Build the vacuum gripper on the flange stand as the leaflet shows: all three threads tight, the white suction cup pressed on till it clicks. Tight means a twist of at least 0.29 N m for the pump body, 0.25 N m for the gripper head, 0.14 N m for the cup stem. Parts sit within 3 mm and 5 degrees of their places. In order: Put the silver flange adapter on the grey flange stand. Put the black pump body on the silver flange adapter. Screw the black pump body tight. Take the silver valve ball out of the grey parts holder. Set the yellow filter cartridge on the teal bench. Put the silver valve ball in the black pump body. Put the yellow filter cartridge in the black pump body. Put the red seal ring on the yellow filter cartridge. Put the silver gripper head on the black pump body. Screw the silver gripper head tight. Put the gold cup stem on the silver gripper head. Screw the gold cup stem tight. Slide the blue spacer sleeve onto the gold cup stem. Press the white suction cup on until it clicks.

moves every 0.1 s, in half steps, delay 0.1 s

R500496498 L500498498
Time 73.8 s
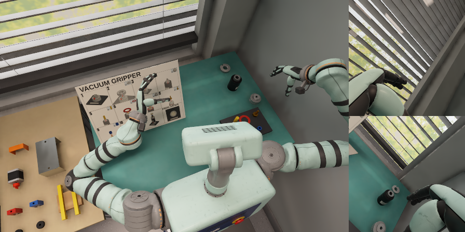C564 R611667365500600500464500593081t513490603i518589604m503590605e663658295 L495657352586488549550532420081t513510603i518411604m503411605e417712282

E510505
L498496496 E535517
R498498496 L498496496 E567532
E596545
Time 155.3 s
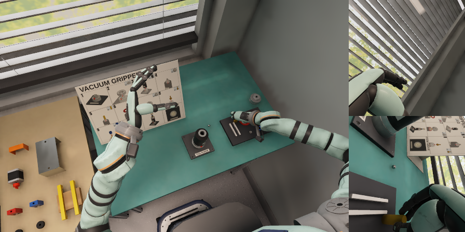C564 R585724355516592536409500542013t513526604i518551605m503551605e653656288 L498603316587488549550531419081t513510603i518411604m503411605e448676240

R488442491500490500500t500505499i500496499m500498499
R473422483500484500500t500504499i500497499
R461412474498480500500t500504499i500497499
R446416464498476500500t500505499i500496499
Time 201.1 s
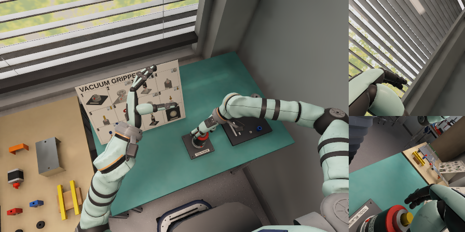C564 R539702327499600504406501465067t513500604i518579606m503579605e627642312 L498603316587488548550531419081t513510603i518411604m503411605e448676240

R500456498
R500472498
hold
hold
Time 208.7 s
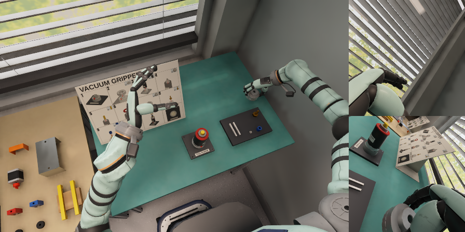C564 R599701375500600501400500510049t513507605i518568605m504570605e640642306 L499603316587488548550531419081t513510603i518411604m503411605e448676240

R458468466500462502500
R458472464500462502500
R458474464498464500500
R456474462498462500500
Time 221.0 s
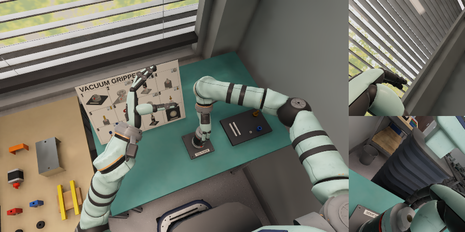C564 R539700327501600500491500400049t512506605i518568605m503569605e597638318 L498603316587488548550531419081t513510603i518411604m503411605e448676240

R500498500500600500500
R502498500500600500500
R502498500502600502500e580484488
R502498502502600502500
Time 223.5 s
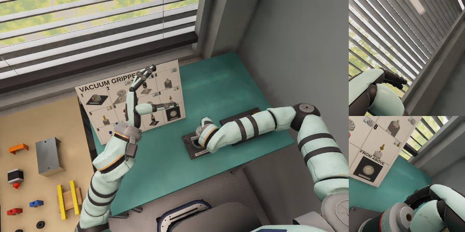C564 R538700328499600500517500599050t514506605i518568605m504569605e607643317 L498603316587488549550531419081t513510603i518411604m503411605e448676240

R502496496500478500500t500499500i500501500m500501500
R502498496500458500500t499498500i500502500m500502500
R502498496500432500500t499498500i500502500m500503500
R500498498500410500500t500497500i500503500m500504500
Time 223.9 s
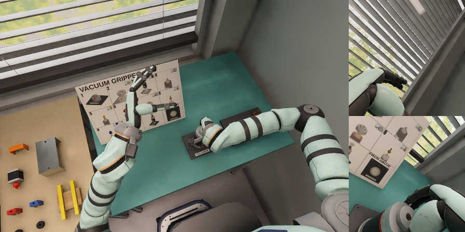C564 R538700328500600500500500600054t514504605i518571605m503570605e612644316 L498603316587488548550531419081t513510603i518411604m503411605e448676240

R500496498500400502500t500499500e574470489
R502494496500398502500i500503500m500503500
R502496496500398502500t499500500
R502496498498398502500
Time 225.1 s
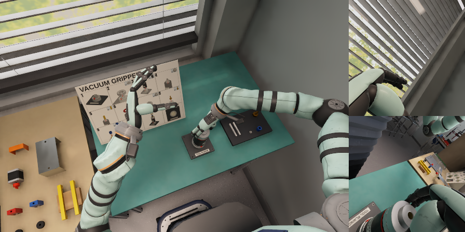C564 R539700327500600500417501444060t513503605i518575605m503575605e621636316 L498603316587488549550531419081t513510603i518411604m503411605e448676240

R498496498500398500500
R500496496500398498500e402496509
R500496496502400498500
R502496498502400498500
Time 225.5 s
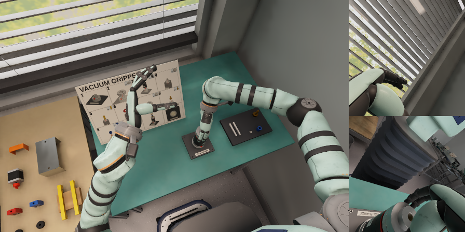C564 R539700327500600500481500402060t513503605i518575605m503575605e602638318 L498603316587488549550531419081t513510603i518411604m503411605e448676240

R502496500502398498500
R502496500502398498500
R502496500502406498500
R500496500502420498500
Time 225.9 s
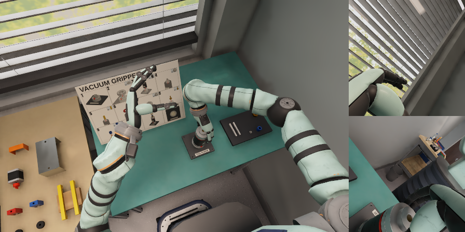C564 R539700328499600500555500416060t513503605i518575605m503575605e587637317 L498603316587488549550531419081t513510603i518411604m503411605e448676240

R500498498502442498500
R502498500502472500500
hold
hold
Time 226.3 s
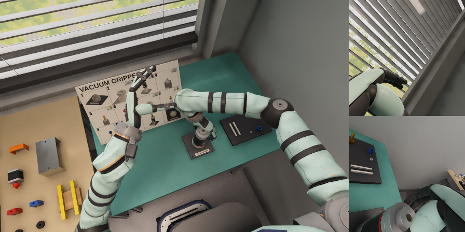C564 R539700328500600500585500447060t513503605i518575605m503575605e583637317 L498603316587488548550531419081t513510603i518411604m503411605e448676240

hold
Rt499505500i499495500m500495500
hold
Ri500495500m500495500
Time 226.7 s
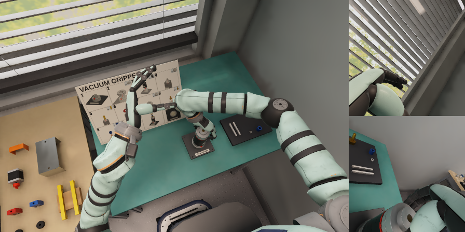C564 R539700328500600500585500447055t513505605i518573605m503573606e583637317 L498603316587488549550531419081t513510603i518411604m503411605e448676240

Rt500499500i500495500m500495500
Ri500495500m500498500
Rt500504500i500498500
Rt500511500i500496500m500498500
Rt501517499i500493499m500496499
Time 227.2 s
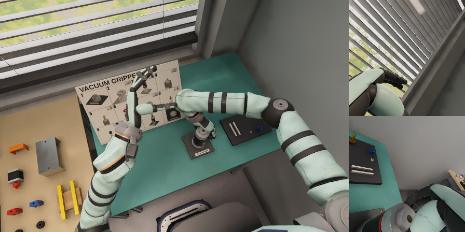C564 R539700328500600500585500447052t513505605i518569606m503570606e583637317 L498603316587488548550531419081t513510603i518411604m503411605e448676240

R500496498500510500500t501515499
R502496496500530500500t500515499i500491499m500494499
R502496496500554500500i499491499
R502496496500578500500
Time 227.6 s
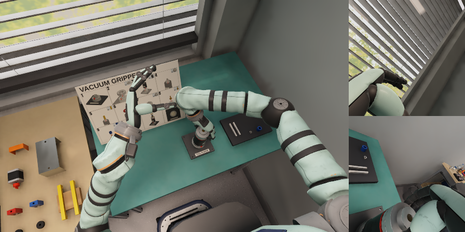C564 R539700328500600500575500434049t513507605i518569605m503570606e584637317 L498603316587488548550531419081t513510603i518411604m503411605e448676240

R502496496500594500500
R502496496500600500500
R500496496500600500500
R500496496500598500500e574502503
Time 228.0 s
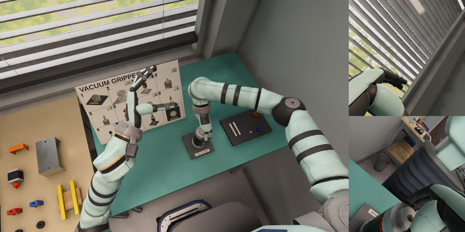C564 R539700328501600501512501401049t513507605i518569605m503570606e593637318 L498603316587488548550531419081t513510603i518411604m503411605e448676240

R500498498500600502500
R500498498500600502500
R500496498500598502500e582492490
R500496500500598502500
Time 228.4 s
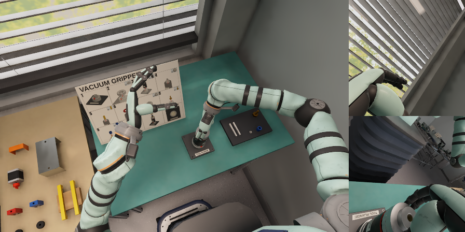C564 R539700327501600500440501420049t513508605i518569605m503570606e611638317 L498603316587488548550532419081t513510603i518411604m503411605e448676240

R500498500500600500500
R500498502502600500500
R502498502502596502500
R502498500500588502500
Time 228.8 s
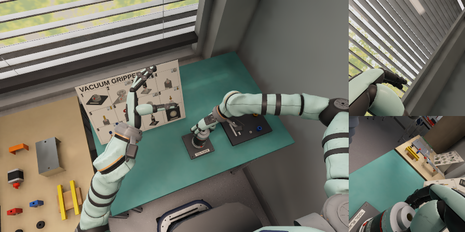C564 R538700327502600500401502485049t514508605i518570605m503570606e625632315 L498603316587488548550532419081t513510603i518411604m503411605e448676240

R502498498500580500500e514500495
R502498498500584500500
R502498502502592500500
R502498502504596500500
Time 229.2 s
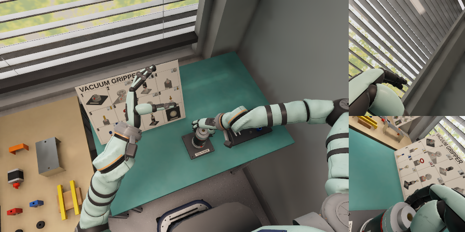C564 R538700327501600497413502549049t513508605i518570605m503570606e629631314 L498604316587488548550531419081t513510603i518411604m503411605e448676240

R502498502504600500500
R502498502502602500500
R502498502502600498500
R504498500502588498500
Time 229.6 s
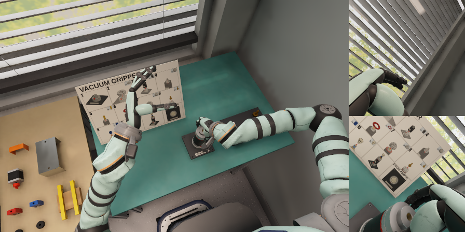C564 R538700328499600498472501596049t514508605i518570605m503570606e621641315 L498603316587488549550531419081t513510603i518411604m503411605e448676240

R504496500502572498500
R504496500502544498500
Rt498514499m501494499
hold
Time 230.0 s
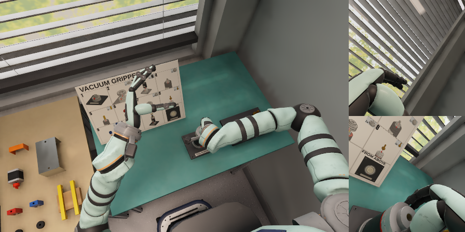C564 R538700328499600500516501599049t514507605i518569605m503569606e608644316 L498603316587488548550531419081t513510603i518411604m503411605e448676240

hold
Rt498512499i499492500m500495499
R504498498500494500500t499505500i500497500m500498500
R504496498500478500500t500499500i500501500m500501500
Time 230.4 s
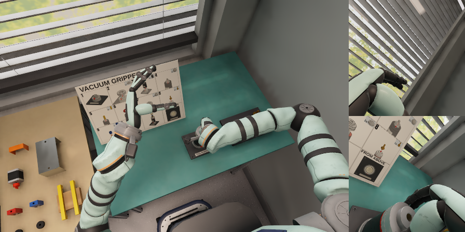C564 R538700328500600500516500599050t514507605i518569605m504569606e607644316 L498603316587488549550531419081t513510603i518411604m503411605e448676240

R504496498500458500500t500499500i500501500
R502498498500432502500t499499500i500502500m500502500e560494491
R502498498500408502500t499498500i500502500m500503500
R502496496500398502500t499497500i500503500m500504500
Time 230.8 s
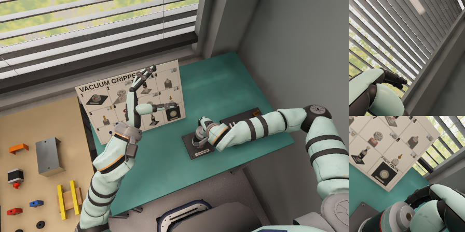C564 R538701328500600499476501597054t514505605i518572605m504571606e615644315 L498603316587488548550531419081t513510603i518411604m503411605e448676240

R502496496500398502500
R500496496500396502500t500499500e546454494
R500496496500398502500t500501500
R500494498500406502500e500438508
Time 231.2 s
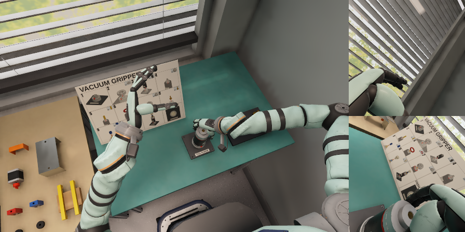C564 R539701327502600499415502552060t514503605i518575605m504575606e628636313 L498603316587488549550531419081t513510603i518411604m503411605e448676240

R500494500500414504500
R500494502500416502500e484494507
R500494500500410502500i500501500m500501500
R500494498498404504500
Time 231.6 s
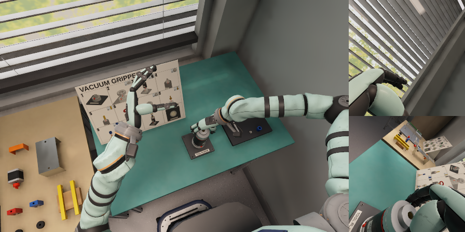C564 R539701327503600500401503488059t514503605i518575605m504575606e626628315 L498604316587488549550531419081t513510603i518411604m503411605e448676240

R500494498498400502500
R500496498500400502500t499500500
R498496498500400502500
R500498498500398500500e408502510
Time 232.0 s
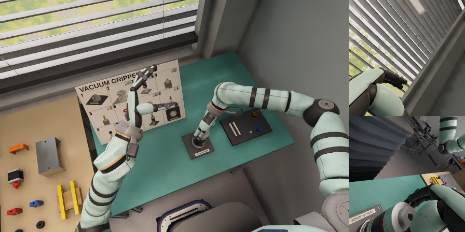C564 R539701327500600500437500422060t513504605i518575605m504576606e616637317 L498603316587488549550531419081t513510603i518411604m503411605e448676240

R500498498502400498500
R500496500502400498500
R500496500502398500500
R500496500502398500500
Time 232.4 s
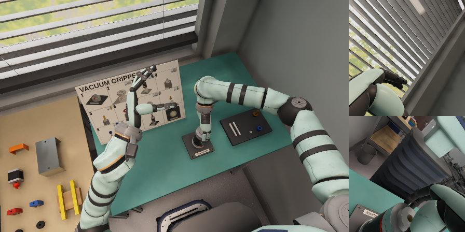C564 R539700327500600500509500400060t513503605i518575605m504576606e597637318 L498603316587488549550531419081t513510603i518411604m503411605e449676240

R502498500502400500500
R502498500502408498500
R500498500504420498500
R500498500502442500500
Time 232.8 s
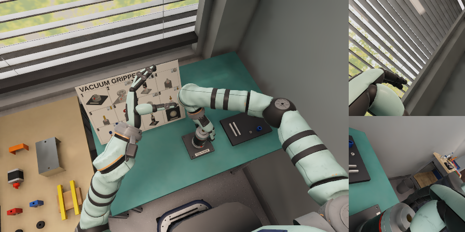C564 R539700328500600500573500432060t513503605i518575605m504576606e585637317 L498603316587488549550531419081t513510603i518411604m503411605e448676240

R502496500502472500500
hold
hold
hold
R502498498t500503500i500495500m500495500
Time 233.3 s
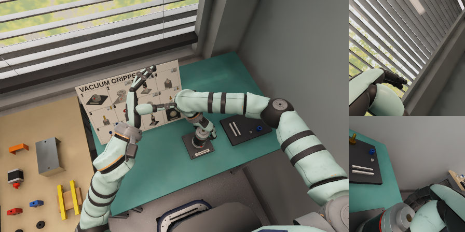C564 R539700328500600501585500448060t513503605i518575605m504576606e583637317 L498603316587488549550531419081t513510603i518411604m503411605e448676240

hold
Ri500495500m500495500
Rt500498500i500495500m500495500
Ri500495500m500495500
Rt500501500i500499500m500499500
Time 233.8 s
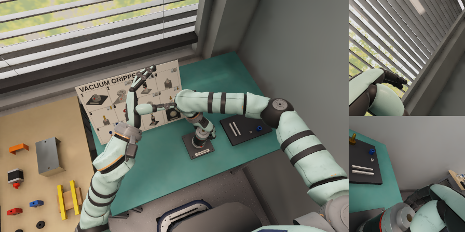C564 R539700328500600501585500447053t513505605i518570605m504570606e583637317 L498603316587488549550531419081t513510603i518411604m503411605e448676240

Rt500508500i500496500m500498499
Rt500513499i500493499m500497498
R500498498500510500500t500514499i499492499m500496499
R502496498500530500500t500514499i499490499m500494499
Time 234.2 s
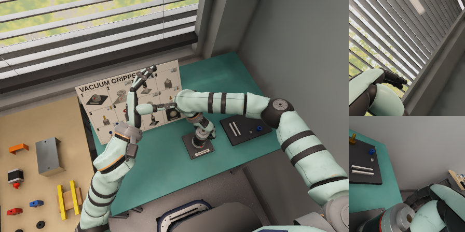C564 R539700328500600501585500447050t513506605i518568605m504569605e583637317 L498603316587488548550531419081t513510603i518411604m503411605e448676240

R502496496500554500500t501513499m500493499
R502498496500578500500
R502496496500594500500
R500496498500600502500
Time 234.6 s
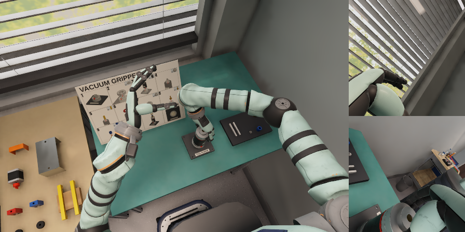C564 R539701328501600501558500418050t513507605i518568605m504569605e586637317 L498603316587488548550531419081t513510603i518411604m503411605e448676240

R500496498500600502500e566502507
R500496498500600500500
R500498500500600500500
R500496500500600502500
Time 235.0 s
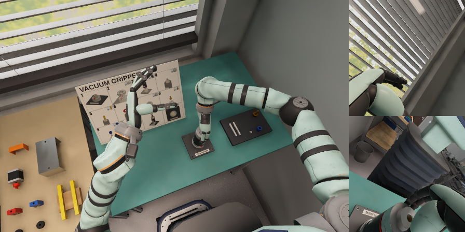C564 R539701327501600501484501401050t513507605i518568605m504569605e600637318 L498603316587488548550531419081t513510603i518411604m503411605e448676240

R502496500500600502500e584492492
R502498500500600502500
R502498502502600502500
R502498502502600500500
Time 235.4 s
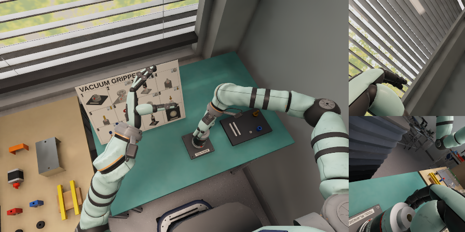C564 R538701327502600499419501441050t513507605i518568605m504569605e619636316 L498603316587488548550531419081t513510603i518411604m503411605e448676240

R502498502502596500500
R504498500500586502500
R504498498500578502500t498512499e520500493
R504498498500582500500
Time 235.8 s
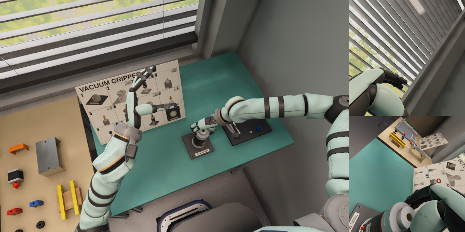C564 R538701327501600499400501510050t514507605i518569605m504569605e626627315 L498603316587488548550531419081t513510603i518411604m503411605e448676240

R504498500502590500500
R504498500504596500500
R504498500502600500500
R504498500502602500500
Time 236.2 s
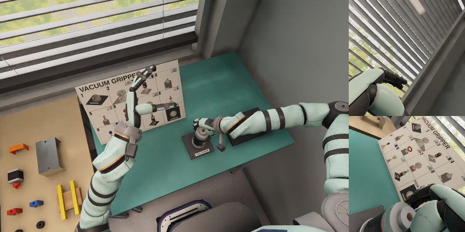C564 R538701328500600498428501570050t513507605i518569605m504570605e627636314 L498603316587488548550531419081t513510603i518411604m503411605e448676240

R504498500502600498500
R504498500502590496500e424518511
R504496500502574496500
R504496498504546498500
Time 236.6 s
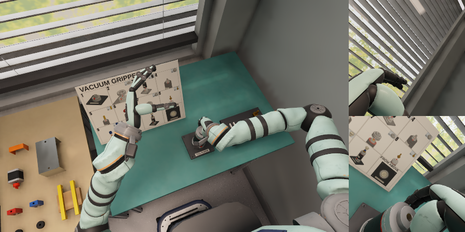C564 R538701328499600498495502600050t514507604i518569605m504569605e613643316 L498603316587488549550531419081t513510603i518411604m503411605e448676240

R504496498502518498500
hold
hold
R504496496500498500500i500491499m500495500
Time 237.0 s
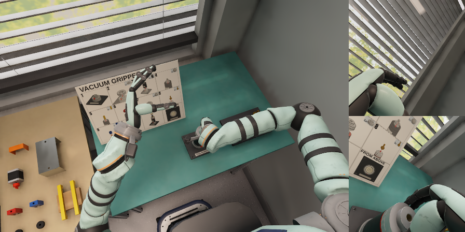C564 R538701328499600499517501599050t513506604i518568605m504569605e607643317 L498603316587488548550531419081t513510603i518411604m503411605e448676240

R504496496500492500500t499505500i500496500m500498500
R504496498500476500500t500499500i499500500m500500499
R502498496500458500500i500501500m500501500
R502498496500432500500t499499500i500502500m500502500
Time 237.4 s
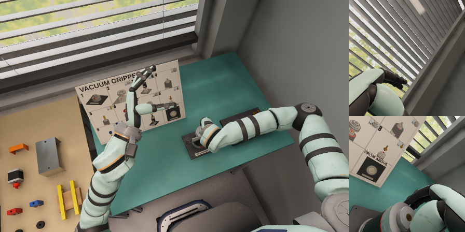C564 R538701328499600499509501600051t514505604i518569606m504569605e609643316 L498603316587488548550531419081t513510603i518411604m503411605e448676240

R502496496500410500500t499498500i500502500m500502500e574482491
R502496496500400502500t499496500i500503500m500504500
R500496496500396502500t500497500i500503500
R500496498500396502500t500499500
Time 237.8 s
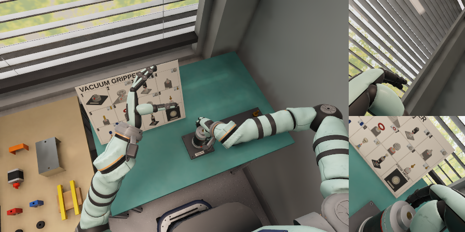C564 R538701328501600499458501591056t514504605i518572605m503572605e623640314 L498603316587488548550531419081t513510603i518411604m503411605e448676240

R502496496500398502500i500502500m500502500
R500494498500408502500e494432510
R500492502500418502500
R500494504500418502500e486504505
